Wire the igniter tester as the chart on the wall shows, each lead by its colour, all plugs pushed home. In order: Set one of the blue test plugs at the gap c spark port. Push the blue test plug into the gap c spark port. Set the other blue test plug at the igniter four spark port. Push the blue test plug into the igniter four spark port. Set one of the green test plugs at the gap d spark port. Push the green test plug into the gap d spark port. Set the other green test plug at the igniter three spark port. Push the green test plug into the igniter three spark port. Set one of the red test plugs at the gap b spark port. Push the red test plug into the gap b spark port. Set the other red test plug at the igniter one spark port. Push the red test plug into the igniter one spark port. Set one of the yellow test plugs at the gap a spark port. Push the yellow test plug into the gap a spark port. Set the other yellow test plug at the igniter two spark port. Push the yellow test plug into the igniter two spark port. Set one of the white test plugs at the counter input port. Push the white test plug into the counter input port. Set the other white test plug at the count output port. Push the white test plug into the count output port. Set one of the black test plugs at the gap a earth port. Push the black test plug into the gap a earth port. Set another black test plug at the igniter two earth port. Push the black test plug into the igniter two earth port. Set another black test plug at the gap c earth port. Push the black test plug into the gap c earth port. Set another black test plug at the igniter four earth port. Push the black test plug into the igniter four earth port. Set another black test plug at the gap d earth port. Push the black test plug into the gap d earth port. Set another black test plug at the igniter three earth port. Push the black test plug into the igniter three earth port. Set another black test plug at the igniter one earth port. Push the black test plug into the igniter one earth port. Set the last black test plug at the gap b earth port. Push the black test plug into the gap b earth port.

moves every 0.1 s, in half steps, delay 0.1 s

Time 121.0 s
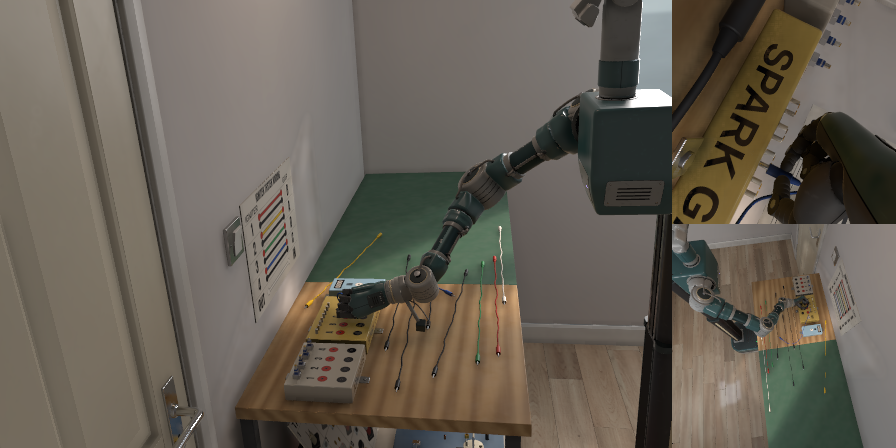C520 R485690631436530570427503432000t518536606i519555608m506545563r490543556l478541551e583628662

R504512499497502497500t502513493i502488492
R504510499497500497500t504514492i503486490
Rt504516491i504485489
Rt504517490i504483488
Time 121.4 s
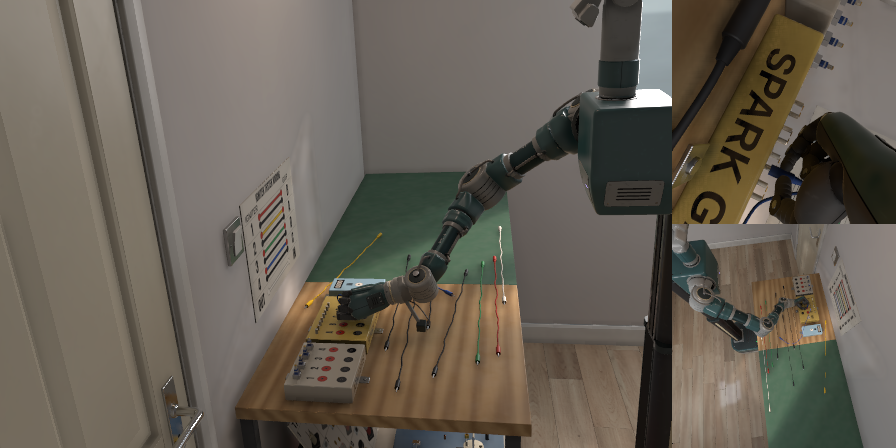C520 R486691631436533570427503432000t517536606i519555608m506545563r490543556l478541551e583628662

R503504497
hold
Rt503513493i503487492
R503500497t501505498i501495498e496496500
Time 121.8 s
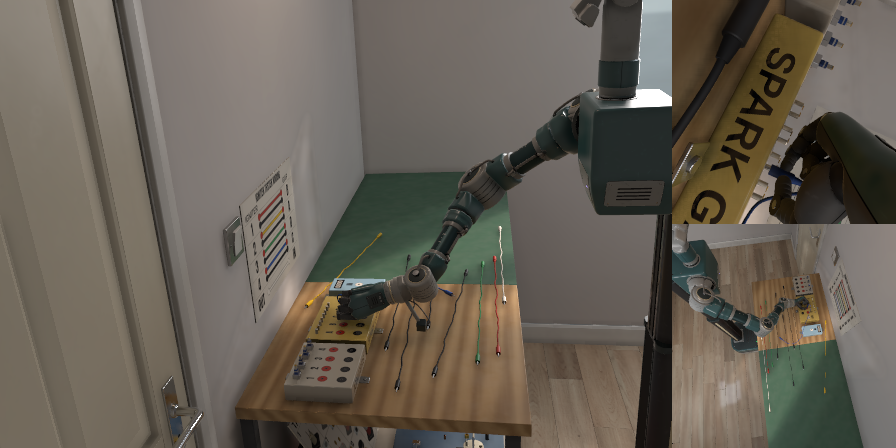C520 R486691631436533570427503432000t517536606i519555608m506545563r490543556l478541551e583628662

R503496497t500499500i500501500e494494500
Rt500498500
R502494499t500498500i500502500
R500488500498502501500t500497501i500502500
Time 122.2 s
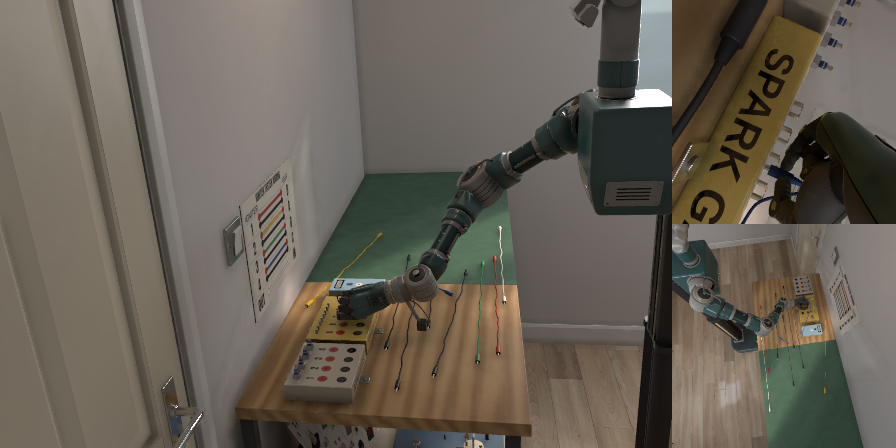C520 R486691631437533570427503432002t517534606i519557608m506545563r490543556l478541551e583627663

R500480500494502502500t500498500i500502500
R500478500493500503500t500499500
R500480500494498502500t500501500i499503500m500499504r500500503l501498502
R500486500496500501500m500498507r500499504l500498505
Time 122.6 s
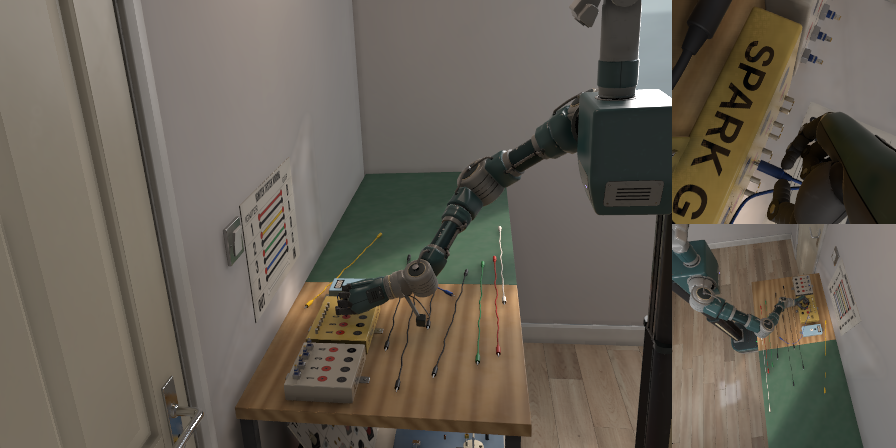C520 R485687631436536568427499432004t517533607i518560608m506544565r490543558l479540552e583625665

Rt501501500m500498508r500496505l501498505
Rm500500506r500498505l500499503
Rt501503500i501496500m500501505r500499506l500500504
R501500497t500505500i501494499
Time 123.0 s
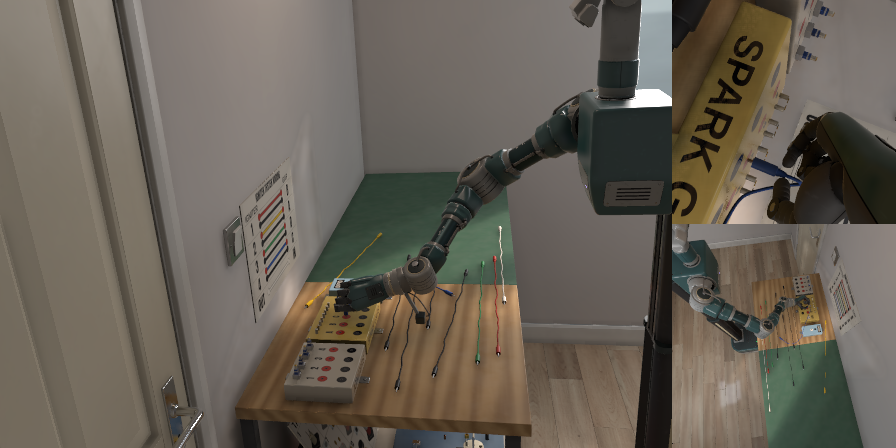C520 R485686631436536568426498432002t518535607i518560609m506544573r490540564l478539558e583625665

Rt500504500i501494499
Ri501494500
Rt500496500i500495500
Rt500500498i500497498m500500499
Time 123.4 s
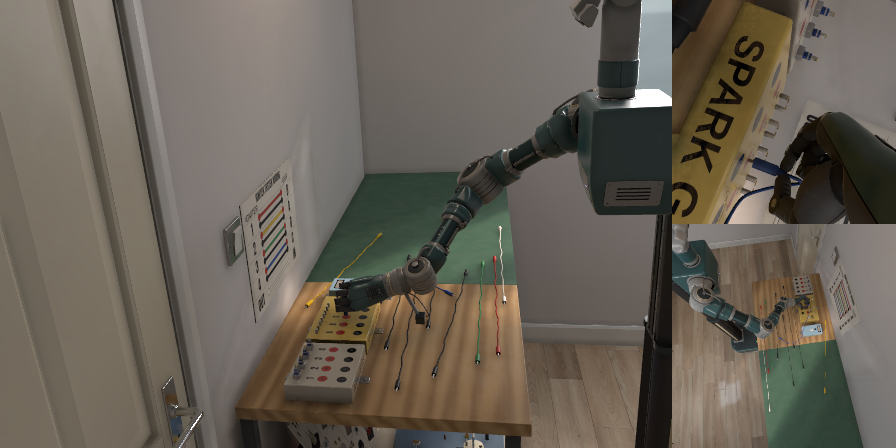C520 R485686631436536568426498432000t517536607i519554609m506544574r490540566l478539559e583625665

Rt501509494i501492494m500500497r500500497l501500498
Rt502517490i503488490
Rt502518490i503485490m500500497r500500497l501501497
Rm500500497r500500497
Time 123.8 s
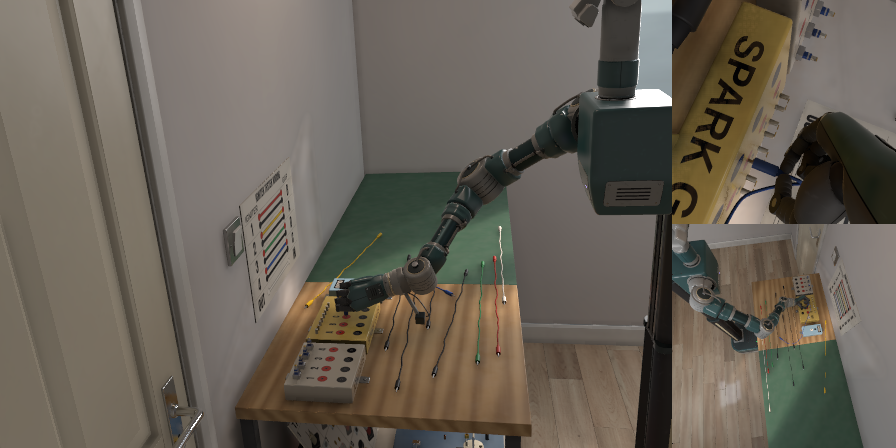C520 R485686631436536568426498432000t518538605i519553607m507544571r490540563l479539557e583625665

Rt502515491i503486491m500500497r500500497l501500498
Rt501511494i502489494m500500497r500500497l500500498
Rt501508496i501492496m500500497r500500497l500500498
Rm500500497l500500498
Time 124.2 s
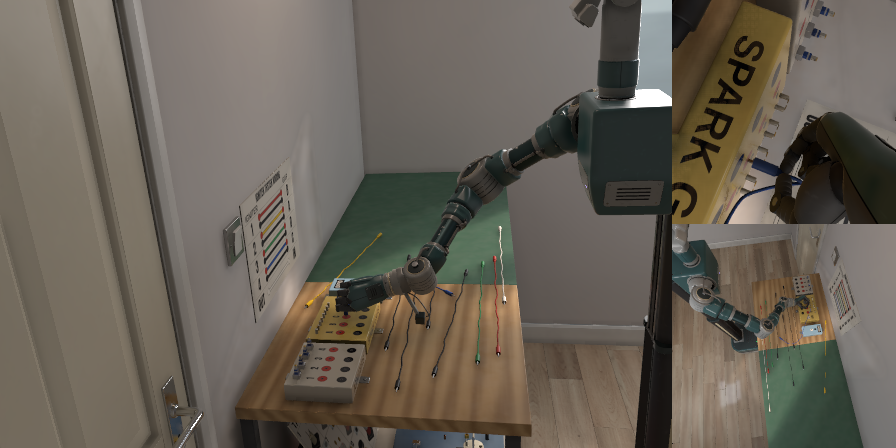C520 R485686631436536568426498432000t517538606i519553608m507544568r490540560l479540554e583625665

R503504497m500500497r500501497l500501498
R504508499m500500497l500501498
R504514499t502510495i502490495m500500497
R504516499t502511494i502489493m500501498r499501499l500501499
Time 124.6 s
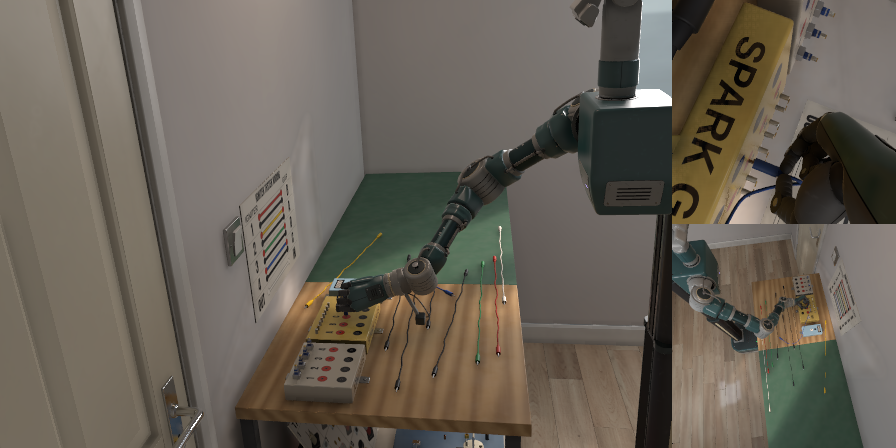C520 R485687631436535568426498432000t516538606i519553608m507544563r490541557l479541552e583626665

R504520499t503513493i503487492l500501499
R506524500t503515491i503485490r499501499
R507528502t503517490i503484489r500501499
R509530501t504518489i504483488
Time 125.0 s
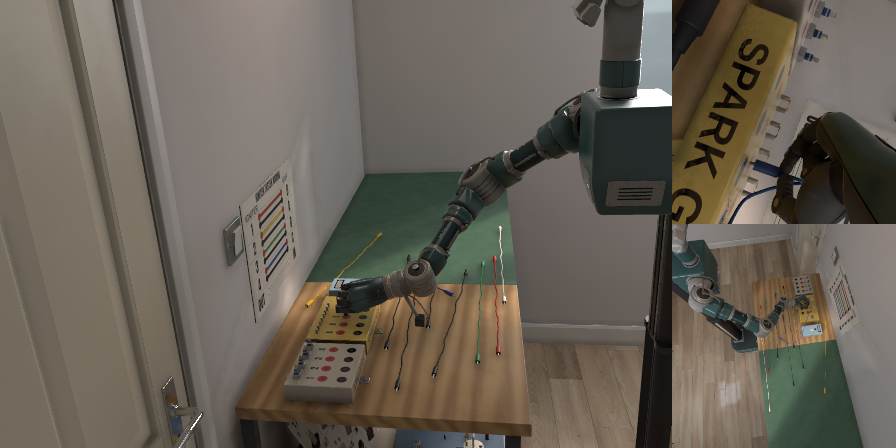C520 R485688631436535568426497432000t516538606i519553608m507545563r490542556l478542551e583627664

R509528501
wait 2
R507516502t504515491i504485490m500500501r500500501l500500501
R507510502t503506495i502495495m500500502r500500503
R505506502t502495499i499507499m500499506r500498508l500499504
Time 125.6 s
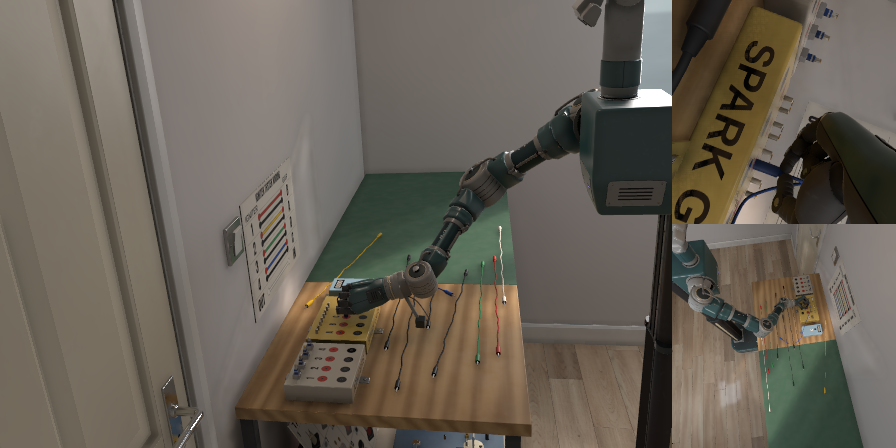C520 R485688631436536568426497432000t516538606i519553607m507545563r490542557l478542552e583627664

R506500500t501491502i498511500m500499506r500499506l501498505
R512490491t501489503i498511501m499500506r500499503
R516474486t500493502m499500506r500500502e497486510
R521460477t500498500i500502501r500500502l500500502
